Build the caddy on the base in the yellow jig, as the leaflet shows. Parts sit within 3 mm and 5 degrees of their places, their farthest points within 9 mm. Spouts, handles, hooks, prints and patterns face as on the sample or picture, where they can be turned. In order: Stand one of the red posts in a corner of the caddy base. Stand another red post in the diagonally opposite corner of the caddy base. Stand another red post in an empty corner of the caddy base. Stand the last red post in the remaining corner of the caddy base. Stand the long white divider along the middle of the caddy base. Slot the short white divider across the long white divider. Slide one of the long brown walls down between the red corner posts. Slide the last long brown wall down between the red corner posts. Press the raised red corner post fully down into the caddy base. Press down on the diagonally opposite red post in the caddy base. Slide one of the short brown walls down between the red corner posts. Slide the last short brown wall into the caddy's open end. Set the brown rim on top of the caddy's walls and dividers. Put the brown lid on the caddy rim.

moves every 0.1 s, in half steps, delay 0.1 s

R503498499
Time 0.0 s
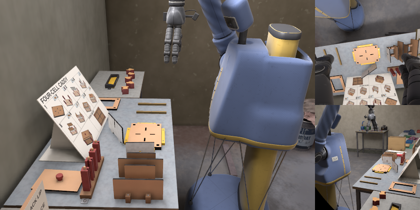C524 R520562514501600501478501403152t500408677i515590678m485590678e549477624

B499503500
B497509501
B494518502
B490527503
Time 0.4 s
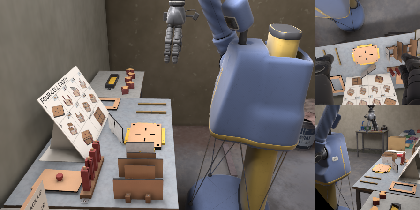C524 R520562512501600500478500403152t500408677i515590678m485590678e549477623

B487536504
B484544505
B482551506
B480557507
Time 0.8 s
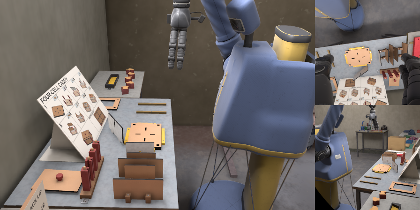C524 R523562492501600500479501402152t500408677i515590678m485590678e551477606

B479561507
B477563507
B476565507
B477566508
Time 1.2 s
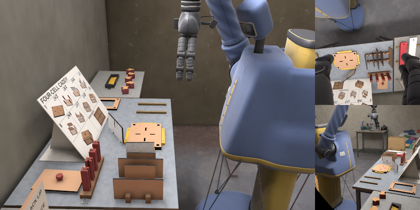C524 R528562463501600501481501402152t500408677i515590678m485590678e554477578

B477565508
B478563507
B479558506
B481553506
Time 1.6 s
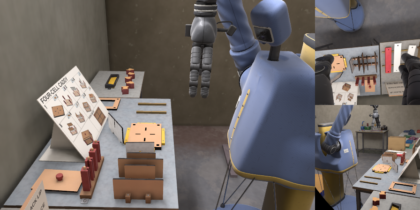C524 R534562431501600501483501401152t500408677i515590678m485590678e557477547

B484547505
B486540504
B489531504
B492522503
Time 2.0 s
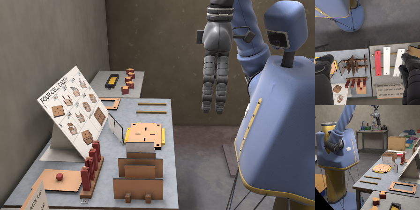C524 R539562410501600501485501401152t500408677i515590678m485590678e560477525

B495513502
hold
hold
hold
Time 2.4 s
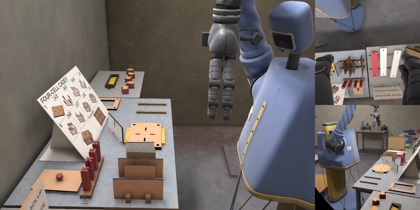C524 R540562405501600501485501401152t500408677i515590678m485590678e561477518

hold
hold
R488508501500494500500t500506500i500494500m500494500
R468520506500486500500t500512500i500488500m500488500
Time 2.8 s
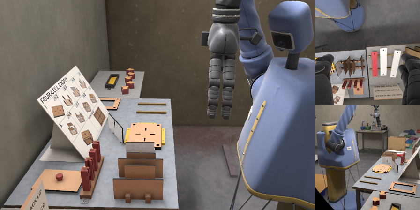C524 R540562405501600501486501401152t500408677i515590678m485590678e561477518

R442534513500478500500
R422546517500470500500t500510499i500490499m500490499
R412554518499466502500t500507499i500489499m500489499e471516508
R412556518499464502500t500507500i500489500m500489500
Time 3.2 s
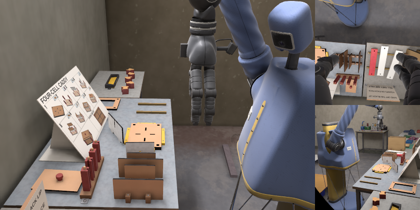C524 R526570408501600501504501400131t500422677i515576678m485576678e556479519

R414552519499464502500t500506500i500488500m500488500
R411552520501462503500t500507500i500487500m500487500
R410554519501464503500t500507500i500488500m500488500
R410554518499464502500t500508500i500488500m500488500e471518495
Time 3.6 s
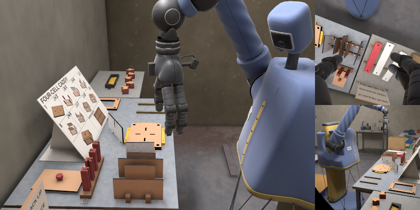C524 R507582413501600501531501405108t500430677i515561678m485561678e550483519

R410556519498464504500t500508500i500488500m500488500e472520493
R411554520498464504500t500509500i500488500m500488500e471522490
R411554520499464502500t500509500i500488500m500488500e471526487
R411552520499464502500t500510500i500488500m500488500
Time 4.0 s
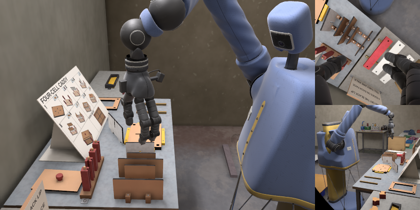C524 R487595417501600501555500417085t500440677i515547678m485547678e544488517

R410554518500464504500t500510500i500488500m500488500
R410554518500464504500t500511500i500488500m500488500
R410552519499464502500t500512500i500488500m500488500
R411554520499464502500t500512500i500495500m500495500
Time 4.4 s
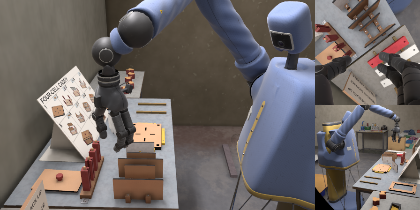C524 R467607421501600501576500435059t500452677i515534678m485534678e538494513

R412552518498464504500t500512500i500495500m500495500e455546482
R417550518500466504500t500512500i500497500m500497500e453548483
R435540514501474503500t500504500i500499500m500499500e457546487
R457524510499484502500t500506499i500493499m500493499e467536495
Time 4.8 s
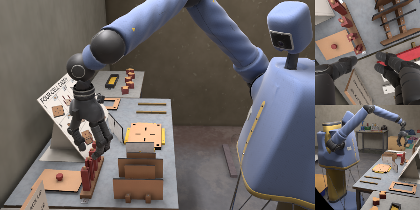C524 R449618425501600500590500456038t500466677i515527678m485527678e529503509

R480510503499492502500t500503500i500499500m500499500e480522499
Rt500506499i500496499m500496499e491510500
Rt500514496i500492497m500492497
Rt500501500i500501500m500501500
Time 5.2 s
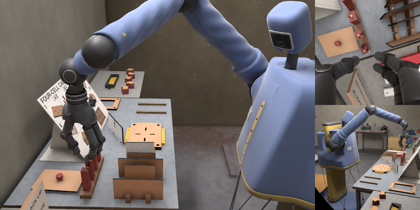C524 R445621426500600500592500461030t500471676i515524677m485524677e525507508

Rt500499501i500504501m500504501
Ri500506502m500506502
R503496499
hold
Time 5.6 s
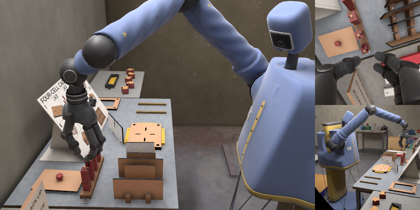C524 R445621426500600500592500461030t500473676i515526678m485526678e525507508

hold
hold
R500508500
R499518502
R496526503
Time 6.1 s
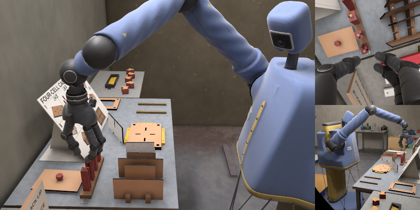C524 R445622426500600500592500461031t500473676i515526678m485526678e525507508

R494526504
R496528503
R496528503
R496528503
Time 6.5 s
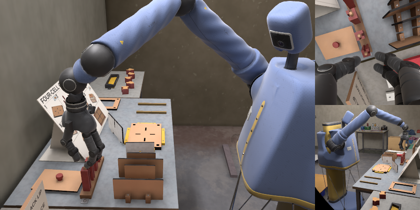C524 R443628426500600500592500461031t500473676i515526678m485526678e522510509

R496530503
R500542500e473532504
R503550499e463544511
R502546501e467540508
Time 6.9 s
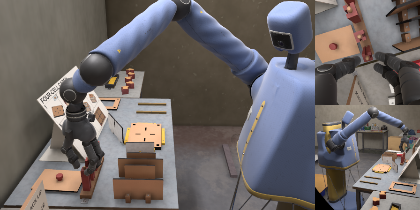C524 R442636427500600500592500461031t500473676i515526678m485526678e518515509

R500538500t500504500i500496500m500496500
R500520500t500512500i500488500m500488500
hold
R499496502t500506498i500495498m500495498
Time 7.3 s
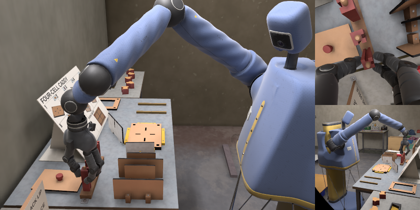C524 R442643427500600500592500461018t500479677i515520678m485520678e513521511

R499498502t500513494i500489495m500491496
Rt500521489i500482491m500486493
Rt500521490i500481492m500486494
Ri500479492
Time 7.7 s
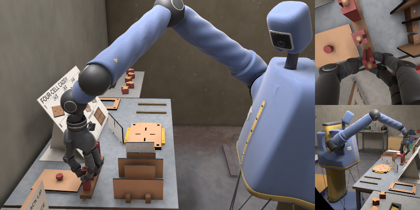C524 R442644427500600500592500461007t500484675i515520678m485508674e513521511

Rt500521490i500475490m500493498
R500494500m500494498
R500478500
R503458499i500474490
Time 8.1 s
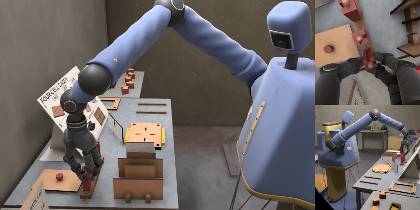C524 R441643427500600500592500461005t500485675i515521678m485506673e513521511

R504426500501498503500
R507402504502496501500
R517392515500490500500
R529398528500482500500
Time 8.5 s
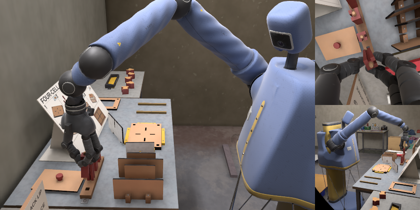C524 R442627428500600500593500463005t500485674i515521678m485506673e519514511

R544416547500470500500e552434540
R557438560501460498500e553434556
R569464573501454498500t500519491e549440572
R575486578501450498500
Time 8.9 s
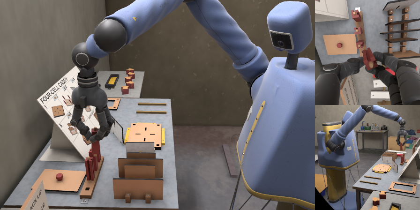C524 R452611438499600500599501486005t500485674i515521678m485506673e530499520

R577502579501448498500
R577508579500446500500
R575512578501448498500
R577512579501448498500e549466567
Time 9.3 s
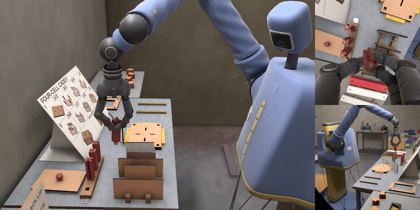C524 R468612456499600500597501525005t500485674i515521678m485506673e540488538

R576510576501448498500e549470567
R578510577501448498500e531488585
R576512576501448498500e523498592
R575514578501448498500e516508598
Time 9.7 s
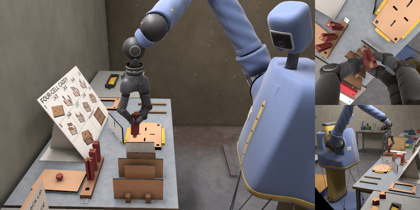C524 R484615473499600499580501560005t500485674i515521678m485506673e550482555

R574514575503448499500e524506590
R573520573503450499500e519512590
R569532568503452499500e508522587
R559546561501458498500
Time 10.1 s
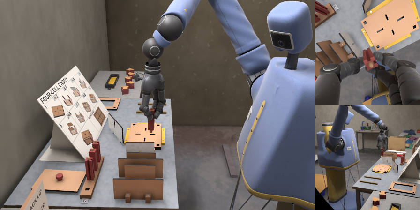C524 R499619490499600500552501585005t500485674i515521678m485506673e556484575

R536552536501476498500
R515552510t500518492i500473488m500495498
R502544496
R500534496502500501500
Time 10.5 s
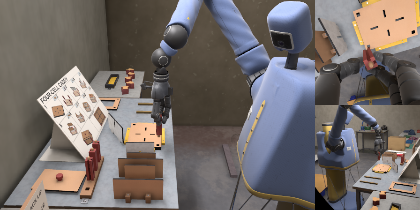C524 R505630497500600500539500592005t500485675i515520678m485505673e553488585

R503526499e483508494
R503522499500500500500e485508495
R501512498
hold
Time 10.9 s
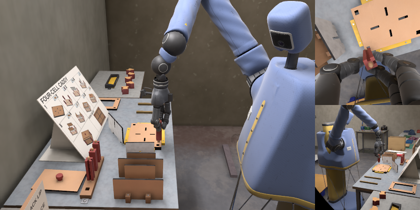C524 R505636497500600500539500592005t500485675i515520678m485505673e549491583

hold
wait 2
Rt500518493m500496499
R502498496
hold
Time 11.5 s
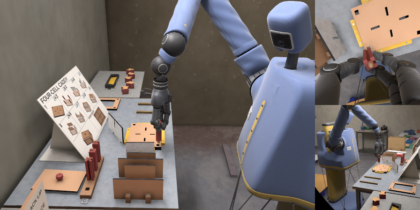C524 R505636497500600500538500592005t500485675i515520678m485505673e548491583

Rt500517492i500474489m500497498
R502498496t500515493i500478491m500498499
Rm500499499
Rt500513494i500477490
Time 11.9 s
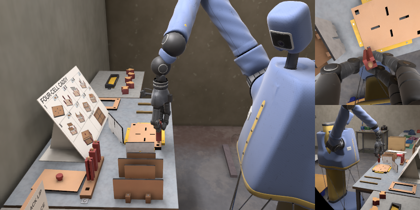C524 R505636496500600500538500592006t500485676i515521678m485506674e548491583

R501500498502504501500m500499500
R498504499504510500500
R498508499506512501500
R498510499506510501500
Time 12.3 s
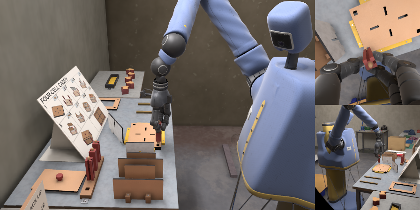C524 R505637497500600502543498590006t500484676i515520678m485506674e547491581

R500510500504508502500
R501510498
R501512498500500500500t500513495i500477491
R501514498
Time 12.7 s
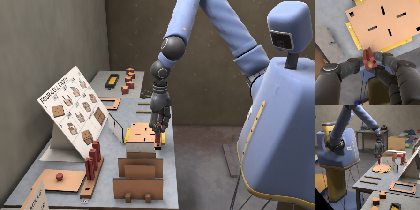C524 R504640497499600504547497588006t500484676i515520678m485506674e545492579

R502516496
R504518497
R503524499
R503526499t500512495i500479492e483512494
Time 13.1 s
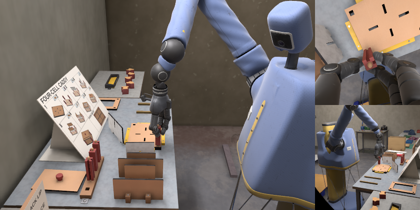C524 R504642497499600504546497589006t500484676i515520678m485506674e543493578

R503522499
hold
Rt500516493i500483495m500498499
hold
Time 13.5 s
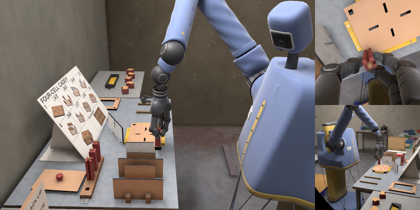C524 R504644497499600504546497589006t500484675i515520677m485506674e542493577

Rt500517492i500481494m500497498
R502510501m500496498
Rt500512495i500484496m500497499
R504508502t500504499i500494499m500499500
R504506502t500499500i500501500m500501500
R502500501t500498500i500502499m500502500
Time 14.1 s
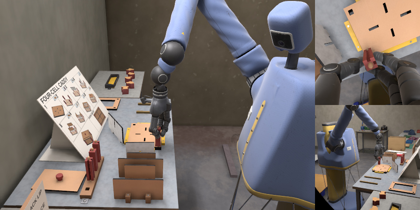C524 R504644497499600504546497589006t500485675i515521678m485506674e542493577

R502496501t500497500i500503500m500504501
Rt500496500i500504500m500505501
R503494499t500491501i500507500m500516503
Rt500490501i500504500m500516503
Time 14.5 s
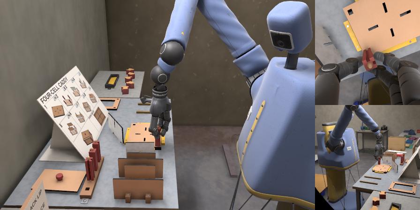C524 R504644497499600504546497589013t500481675i515524678m485509674e542494578

Rt500493501i500501500
R501496498i500498500m500507502
R501482498m500504501
R502460496
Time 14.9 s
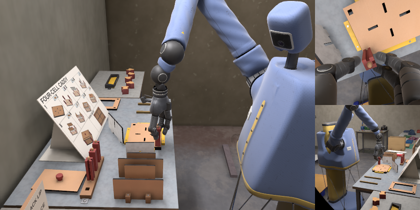C524 R504644497499600504546497589031t500472676i515528678m485524677e543493578

R500428496e545472509
R493406492500504500500e555464506
R471406477500512500500
R446424460500518500500
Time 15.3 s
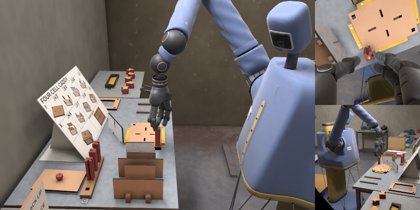C524 R504630497499600504547497588031t500472676i515526678m485526678e551488580

R424456446500524500500
R413484438498530499500e449516441
R409498436498532499500e440524436
R411500437499532502500e440528436
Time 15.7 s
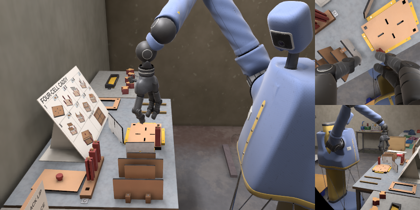C524 R489620486500600503562497579031t500472676i515526678m485526678e548487570

R411500437499532502500e442532437
R411500437498532504500e443534435
R411502437498530504500e446536434
R411502437498530504500e448540431
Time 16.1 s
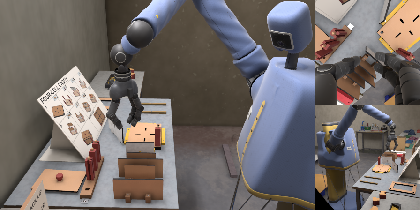C524 R470620473501600502579498562031t500472676i515526678m485526678e536493556

R411502437498532504500e450542430
R416500440498530504500e455542430
R434500453499522502500e465534444
R458500468499516502500
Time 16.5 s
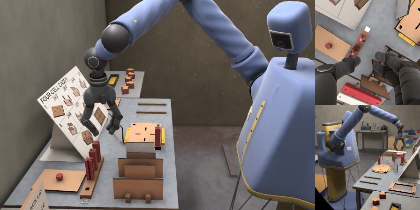C524 R451620460501600501590499543031t500472676i515526678m485526678e526501541

R479498485
hold
hold
R503498499
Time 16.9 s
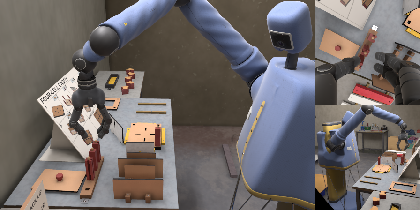C524 R445621456500600500593499536031t500472676i515526678m485526678e523504535

R502498496499502502500
R502500492500508500500
R501504485500518500500
R498510472500534500500
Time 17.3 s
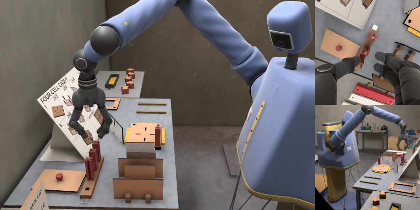C524 R445621455500600500594500534031t500472676i515526678m485526678e523504536

R496512464500548500500
R496512460500554500500
R497514458500554500500
R497514458500554500500
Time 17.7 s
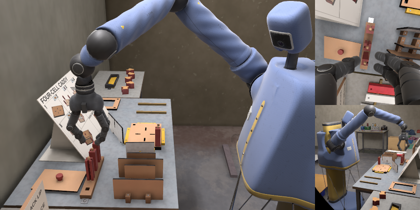C524 R444623449500600500600500503031t500472676i515526678m485526678e518510532

R497512461500552500500
R497508470500540500500
R499506479500526500500
hold
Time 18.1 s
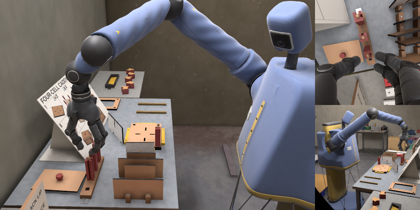C524 R443626441500600500594500467031t500472676i515526678m485526678e513517528

R502498496
Re501498494
hold
hold
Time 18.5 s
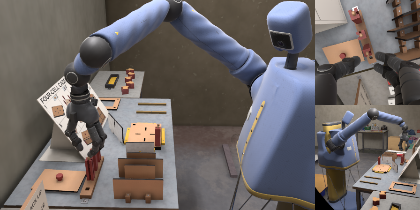C524 R442627440500600500593500462031t500472676i515526678m485526678e513517527

R502510501500502500500
R502524501
R502538501
R500544500
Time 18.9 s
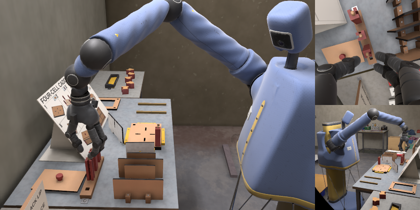C524 R442629440500600500592500461031t500472676i515526678m485526678e512519527

R503546499
R503544499
R503538499
R500526500t500504500i500496500m500496500
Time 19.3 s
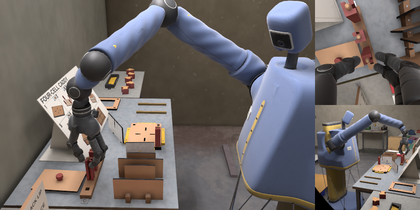C524 R442639440500600500592500462031t500472676i515526678m485526678e508524528

R500514500t500512500i500488500m500489500
R500504500i500488500m500489500
R500498500t500503499i500497499m500498499
R499498502t500509495i500492496m500494497
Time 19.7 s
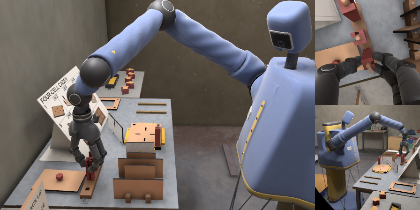C524 R442643440500600500592500462016t500480677i515519679m485518678e506527528

Rt500519491i500484493m500488495
R501498498t500524489i500480492m500483493
Rt500521490
R501496498t500521490i500475490m500491497
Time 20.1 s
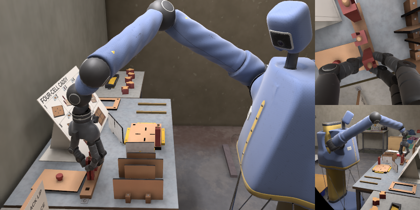C524 R442644441500600500592500462007t500484675i515520678m485508674e506527528

Ri500474490m500494498
hold
Rt500519492i500476491m500496499
R502496501t500513495i500480493m500500501
hold
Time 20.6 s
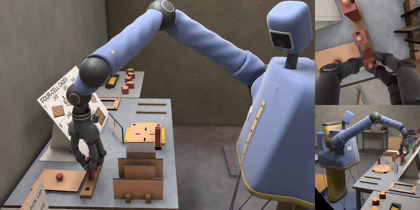C524 R442643441500600500592500462006t500485675i515521678m485506674e506527528

Rm500499500
Rt500513495
Rt500512495i500481493m500500499
R501488498t500511495
R501472498i500482493m500501500
R503444499i500482494e520472492
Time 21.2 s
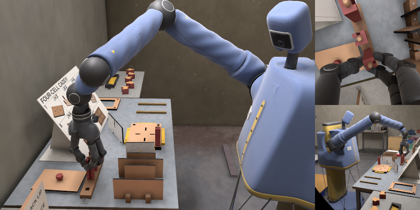C524 R442643441500600500592500462007t500484675i515520678m485507674e506526528

R502416501e530458488
R504396506t500513495i500480493m500499500
R508392515i500479492m500497499
R512402533t500515494i500478492m500496499
